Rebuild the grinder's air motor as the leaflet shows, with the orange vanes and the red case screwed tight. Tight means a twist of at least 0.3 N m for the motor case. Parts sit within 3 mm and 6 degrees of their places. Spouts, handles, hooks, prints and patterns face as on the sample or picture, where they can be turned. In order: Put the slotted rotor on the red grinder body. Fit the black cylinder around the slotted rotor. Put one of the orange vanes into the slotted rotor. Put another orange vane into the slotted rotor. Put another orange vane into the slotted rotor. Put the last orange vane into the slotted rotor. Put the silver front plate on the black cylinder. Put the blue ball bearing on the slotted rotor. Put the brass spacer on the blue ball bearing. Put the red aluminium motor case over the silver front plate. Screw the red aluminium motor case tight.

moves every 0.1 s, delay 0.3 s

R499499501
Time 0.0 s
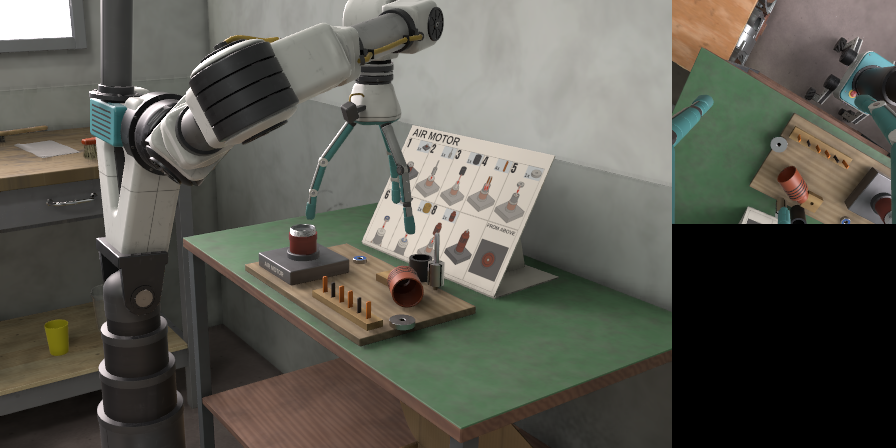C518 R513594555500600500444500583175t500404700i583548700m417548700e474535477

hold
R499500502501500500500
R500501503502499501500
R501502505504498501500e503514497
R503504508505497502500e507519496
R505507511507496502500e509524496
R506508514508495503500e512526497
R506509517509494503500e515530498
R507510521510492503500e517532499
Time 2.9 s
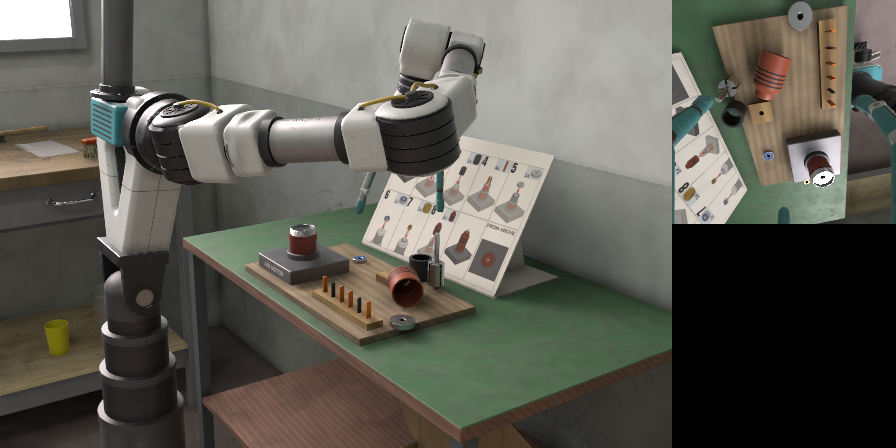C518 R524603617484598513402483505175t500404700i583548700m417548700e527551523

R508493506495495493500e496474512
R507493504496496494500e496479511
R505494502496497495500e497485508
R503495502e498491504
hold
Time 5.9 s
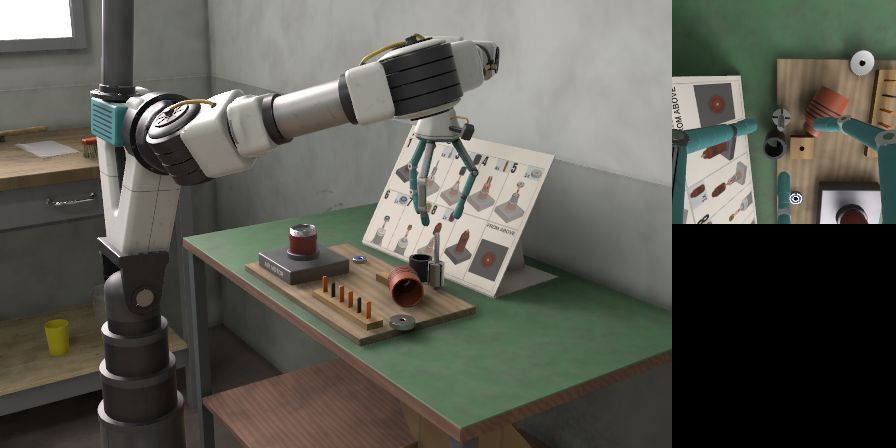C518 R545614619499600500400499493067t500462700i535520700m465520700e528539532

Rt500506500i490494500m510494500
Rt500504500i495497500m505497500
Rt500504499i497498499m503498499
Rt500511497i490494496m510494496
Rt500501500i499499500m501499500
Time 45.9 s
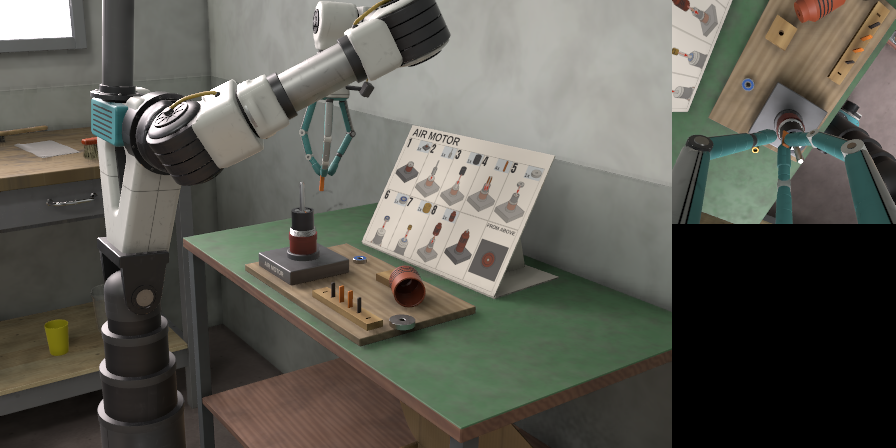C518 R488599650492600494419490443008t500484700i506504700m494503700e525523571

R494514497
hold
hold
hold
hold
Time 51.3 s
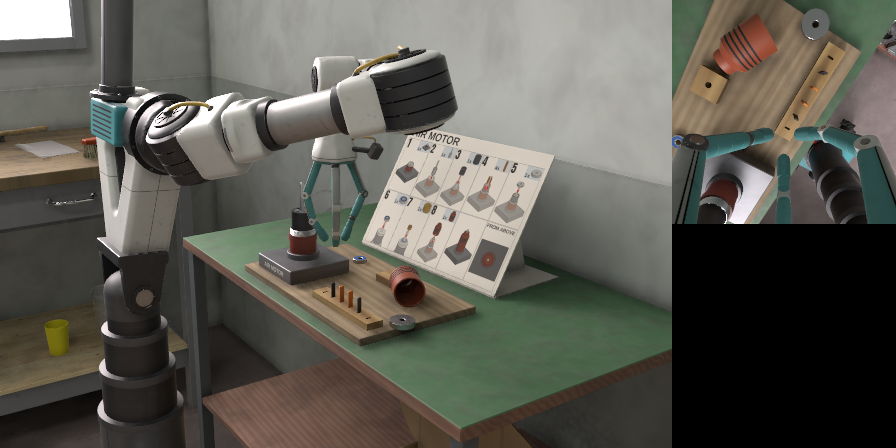C518 R498625603500600500417500445028t500480700i518510700m482510700e524545519

R501513491e493511487
Re496505492
hold
hold
hold
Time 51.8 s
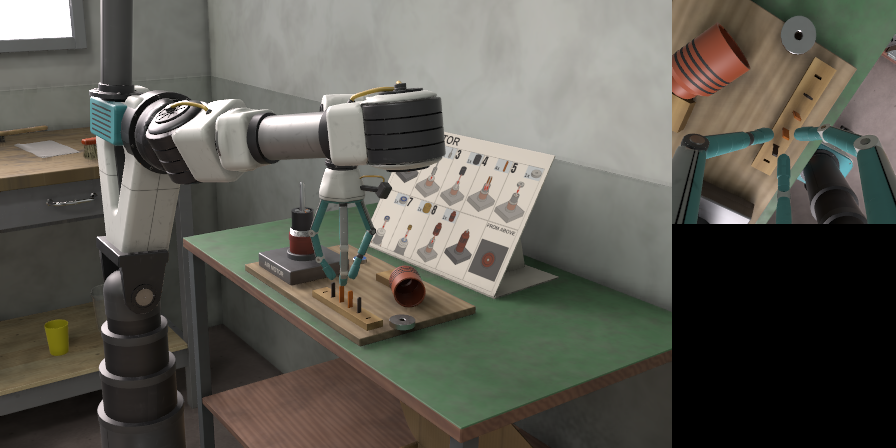C518 R501636595500600500417500445028t500480700i518510700m482510700e521551510

R499504500t500503500i497499500m503499500
R500509500t500504499i495498499m505498499
R500512500t500508498i490494497m510494497
R500511501t500501500i499499500m501499500
R499507501
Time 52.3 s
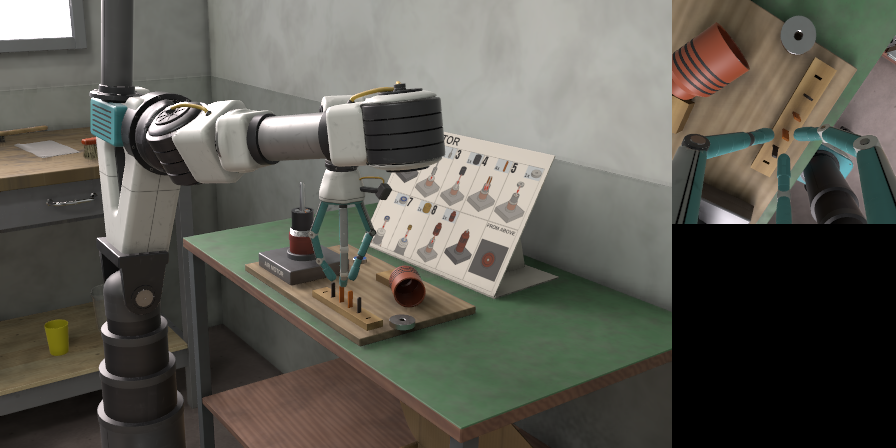C518 R501637595500600500417500445025t500481700i516509700m484509700e520552510

hold
hold
hold
Ri497498501m503498501
hold
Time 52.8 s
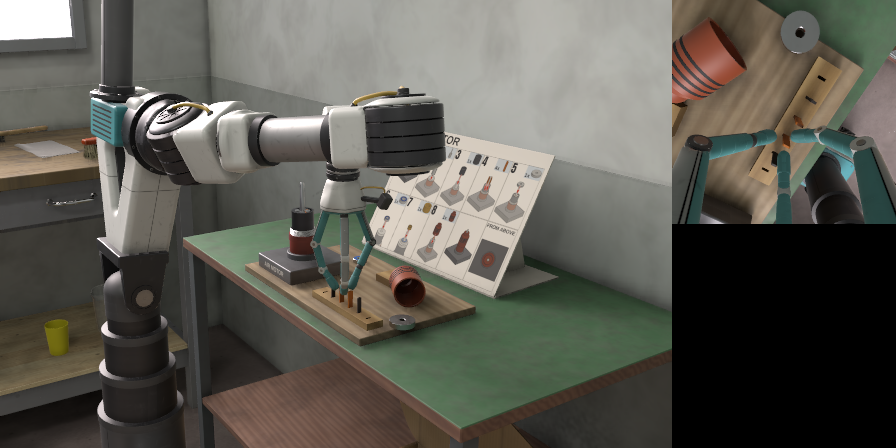C518 R501641595500600500417500445020t500483699i514508699m486508699e521553511

hold
Ri495498500m505498500
Ri495497499m505497499
Ri495497499m505497499
hold
hold
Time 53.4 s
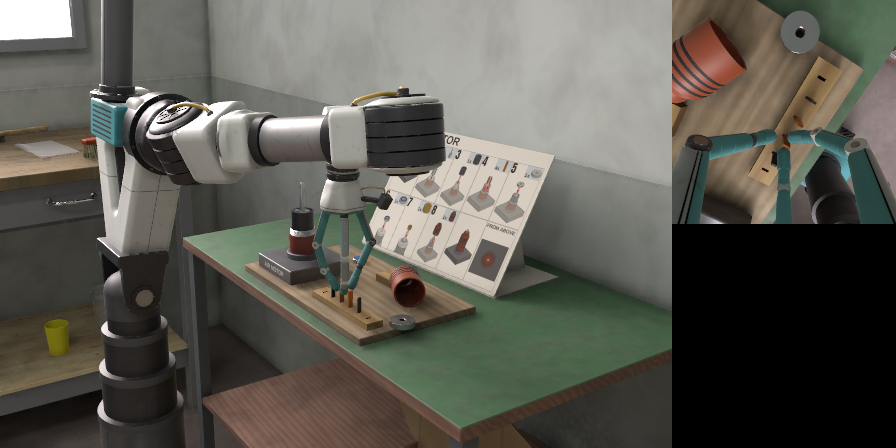C518 R501641595500600500417500445011t500483699i508505700m492505700e521553511

Ri496499499m503499499
Ri495499499m505499499
Ri494499499m506499499
Ri494500499m506500499
Rm507500498
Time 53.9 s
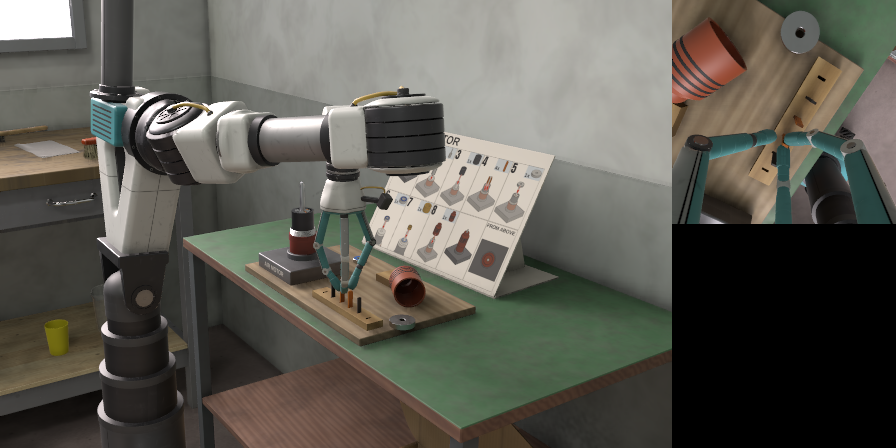C518 R501641595500600500417500445008t500483699i506503700m493503700e521553511

Ri493501498
R499496501
R499490501
R497481503500498500500
R495472507500494500500
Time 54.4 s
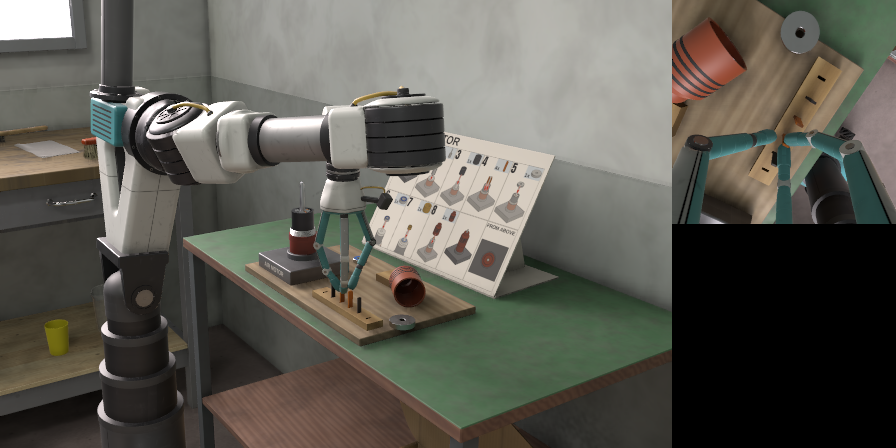C518 R501640595500600500417500445008t500483699i506504700m494504700e521553511

R492463514499489500500e504482512
R489454522499483499500e507472522
R485447528498478499500e510467531
R482444531498475499500e508463536
R479444534498474500500
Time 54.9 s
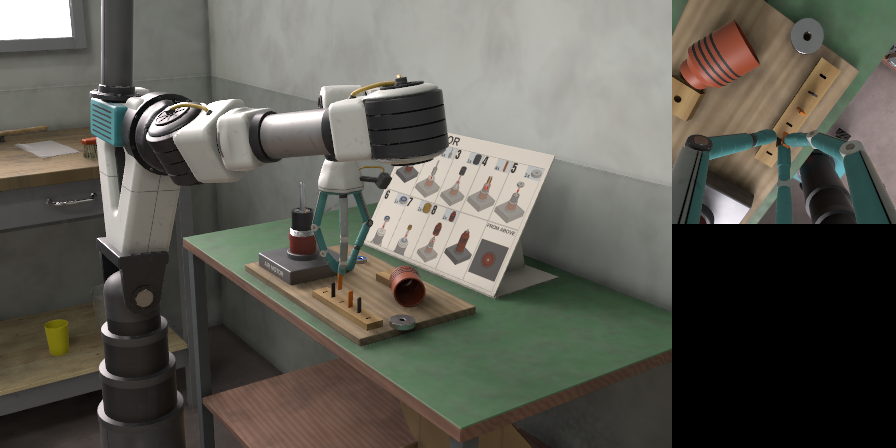C518 R500628599501600499423500436008t500483699i506504700m494504700e522547515

R477446536498473500500
R475448538498474500500
R473450539498474500500
R471452541498474500500e497467549
R469455542498474501500e494469551
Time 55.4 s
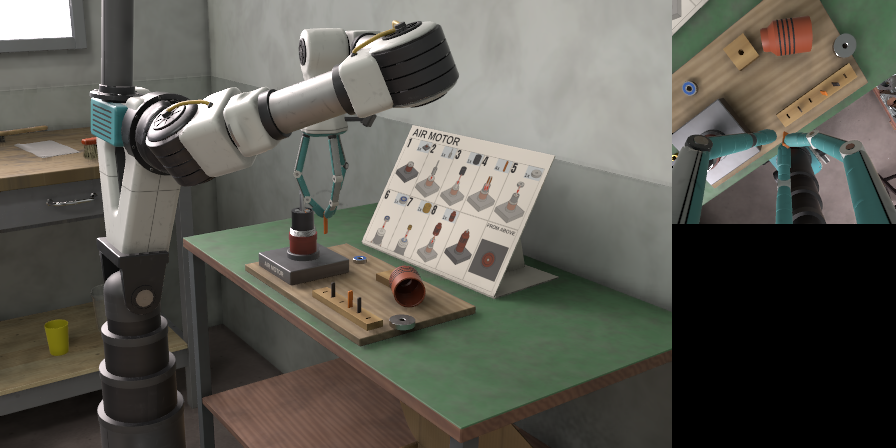C518 R492607612502600497450499413008t500483699i506504700m494504700e525533531

R467459544498473501500e492472554
R466462546498473501500e490476557
R467469547498471501500
R470476548498470501500
R479492543497469501500
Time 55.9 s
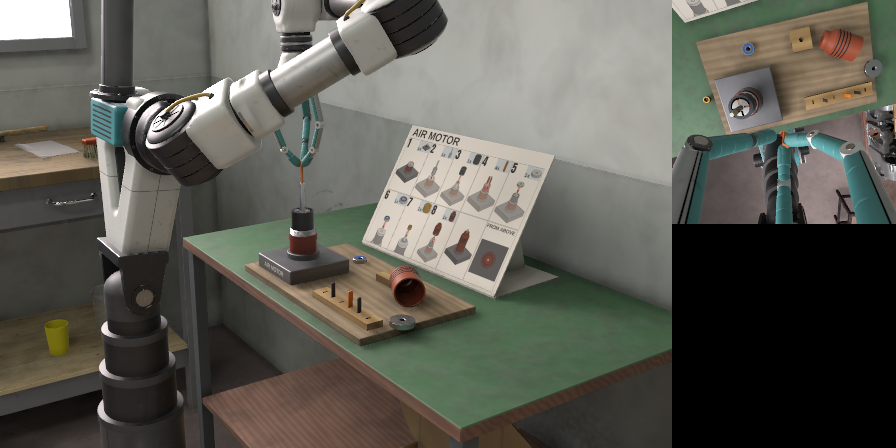C518 R478586631504600494492495400008t500483699i506504700m494504700e522516560

R490510536497469501500
R502530527498470501500e507522531
R513545519498472501500e514530518
R517552511498477501500e516532510
R514551504499485501500
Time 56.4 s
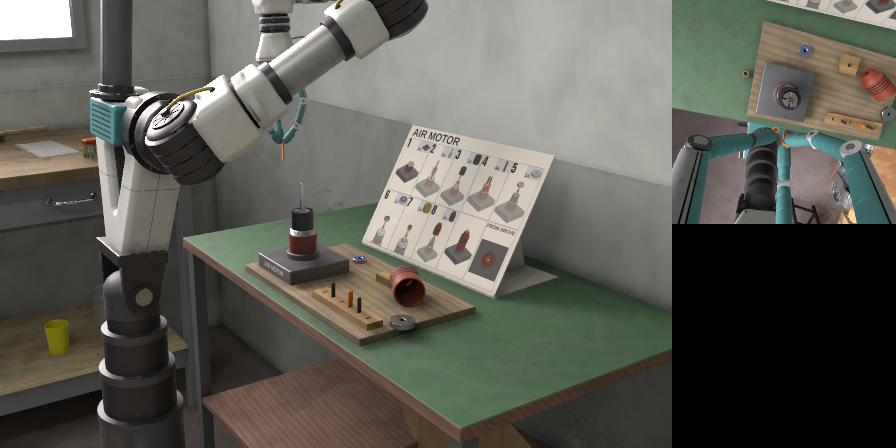C518 R471585649505600492536490407008t500483699i506504700m494504700e519516583

R508543500500492500500
R504532497
R502521497
R500510498500499500500
hold
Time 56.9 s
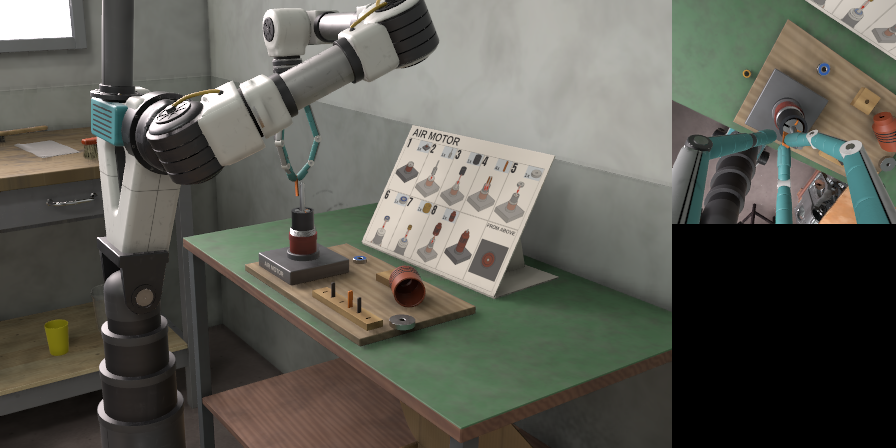C518 R477605651506599491556489418008t500483699i506504700m494504700e525527586

hold
hold
R498501501500498500500
R498503502500496500500
R498503502500496500500
hold
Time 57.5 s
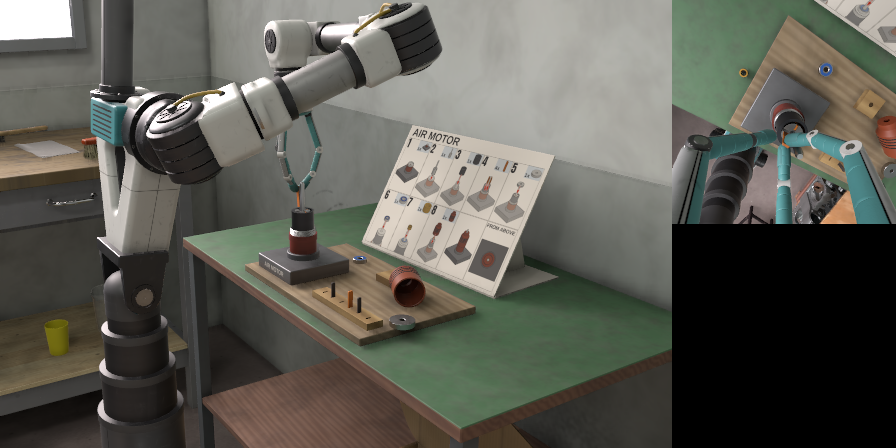C518 R477607650506599491557489419008t500483699i506504700m494504700e525529586

hold
R499499500
hold
hold
R499501500
R499503500
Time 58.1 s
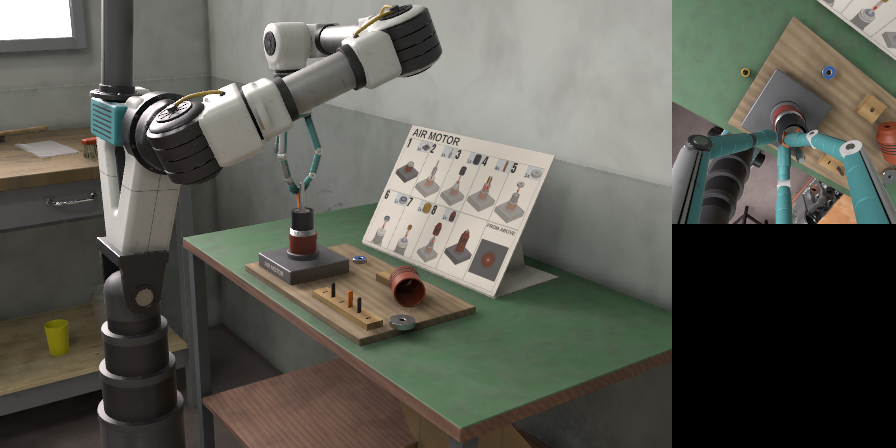C518 R477609651506599492560490421008t500483699i506504700m494504700e525530587

R499503500
hold
hold
hold
R500505498502500501500
R501510497504500502500
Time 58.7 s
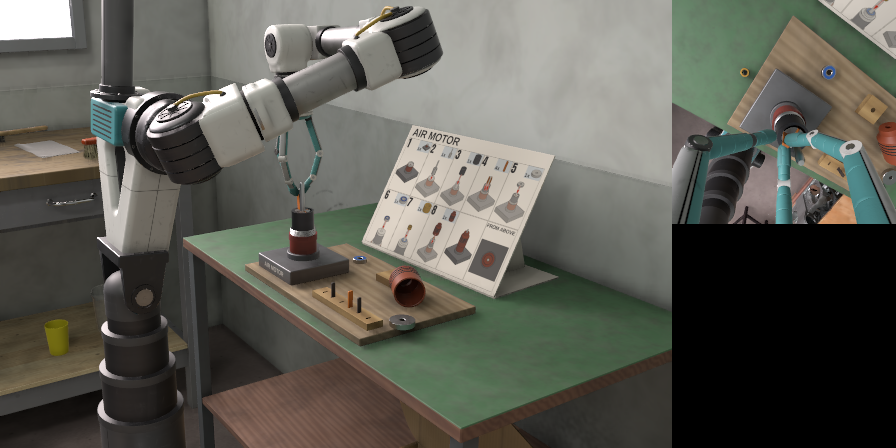C518 R477610651506599492560490421008t500483699i506504700m494504700e526530587

R502514495506501504500
R502515495507503505500
R501513497505507504500
R500510499503509502500
R499505501501507500500
R499502501500504500500
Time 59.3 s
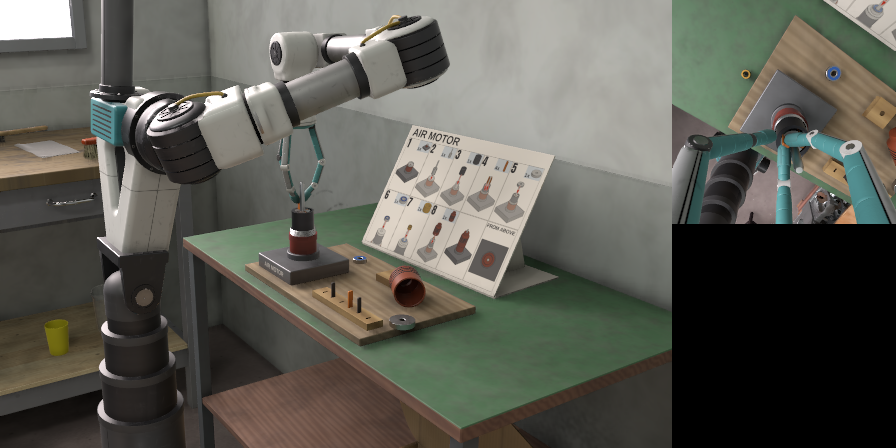C518 R478615650501600498559498419008t500483699i506504700m494504700e530536579

hold
hold
Ri494500498
R498500500i496500499m505499499
Ri499500500m502500500
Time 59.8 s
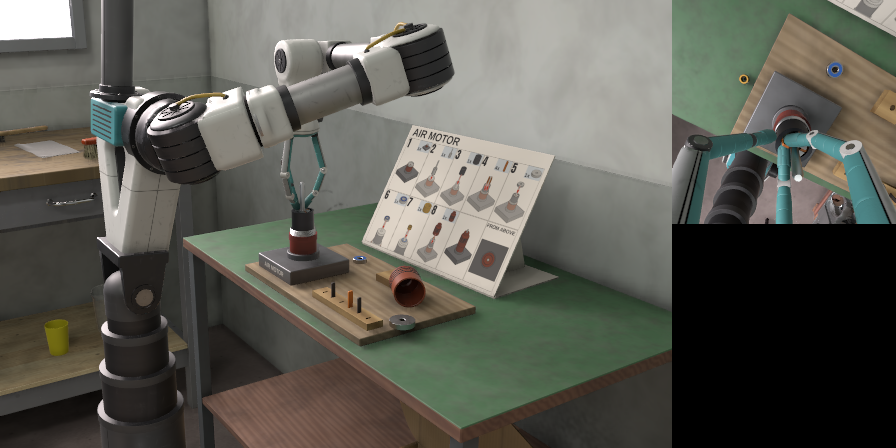C518 R478617650500600500552500415008t500483699i505504700m494504700e530537579

Ri501500500m499500500
Rt500498500i501501500m499501500
R499499501500499500500t500497500i502502500m498501500
R499495501t500497500i502502500m497502500
R499487500t500494500i507504500m493504500
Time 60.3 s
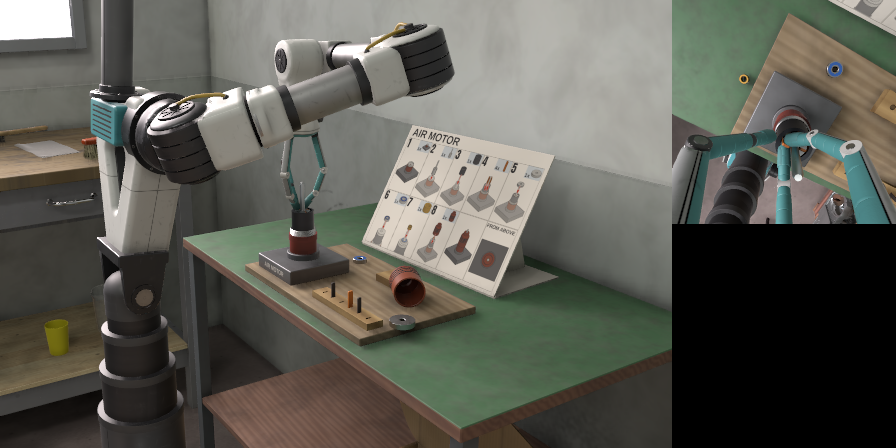C518 R478617650500600500552500415009t500483699i507504700m493504700e530537579

R498473499500496499500i510506499m490506499e497486492
R498461498500490499500t500497500i509504499m492504499
R500451496500482500500t500501500i505502500m496502500
R502447491500474500500t500503500
R506453483500469500500t500504500
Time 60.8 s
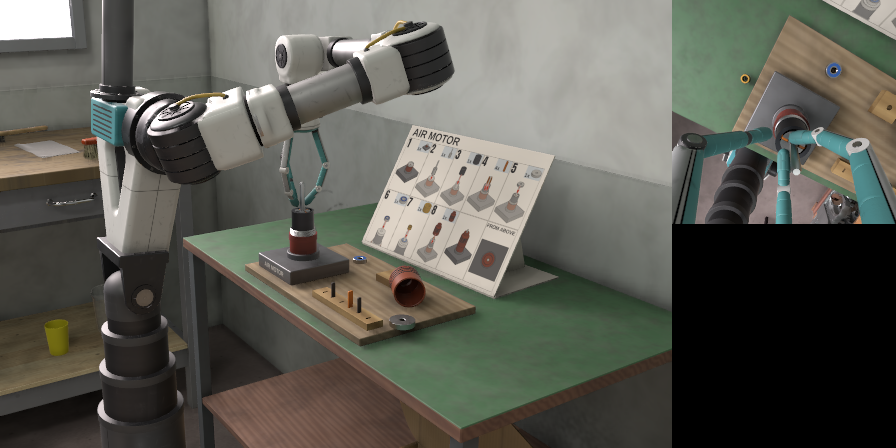C518 R478611649500600500555500416027t500476699i515509700m484509700e529533577

R509464474500466500500
R512481465500466500500t500501500e506510461
R515497459499466500500e508517454
R517513453499467500500
R518526449499469500500
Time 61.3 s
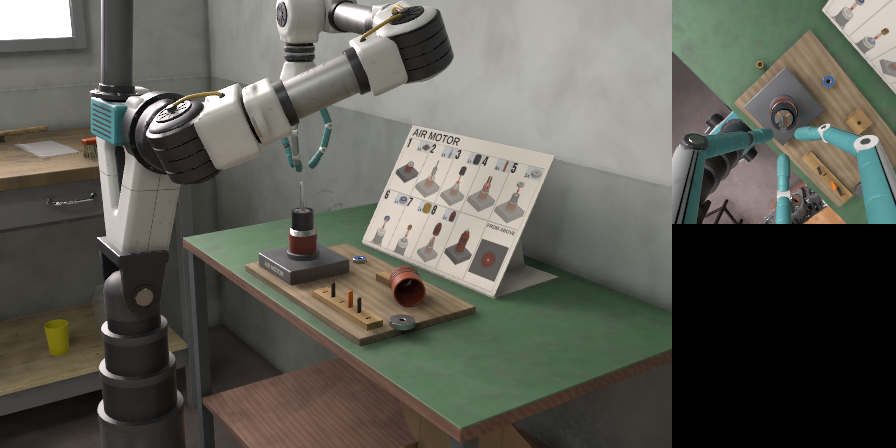C518 R481592643500600500584500445028t500480699i518510700m482510700e529531567

R519535447499471500500
R519539448500472499500e498539433
R518542449500472499500e491538433
R517543450500472499500e485538432
R517545452499473500500e480538432
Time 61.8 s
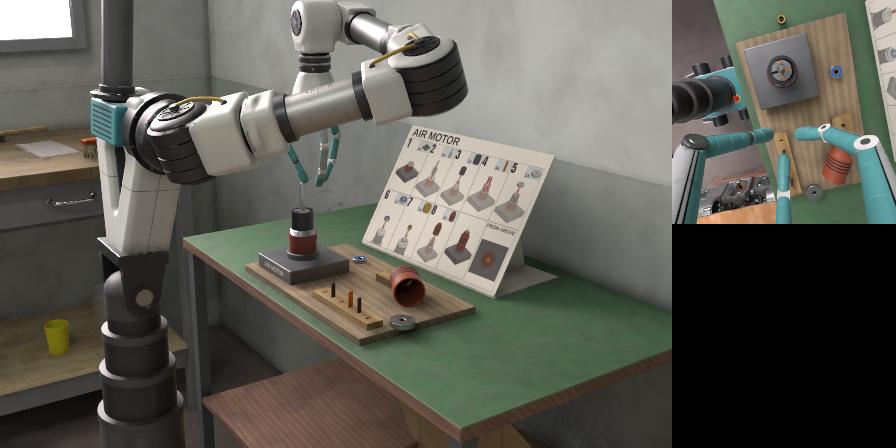C518 R490601622500600500599500489028t500480699i518510700m482510700e532545543

R517547453499473500500e473534433
R516547455499473500500
R514546458500474499500
R511540465500478499500
R509532474500483499500
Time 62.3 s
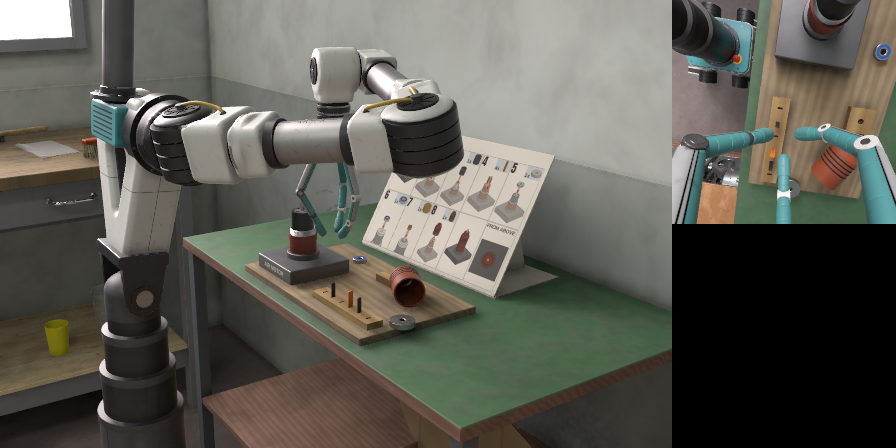C518 R498619603500600500597500526028t500480699i518510700m482510700e527557520

R505519485499489500500
hold
hold
hold
hold
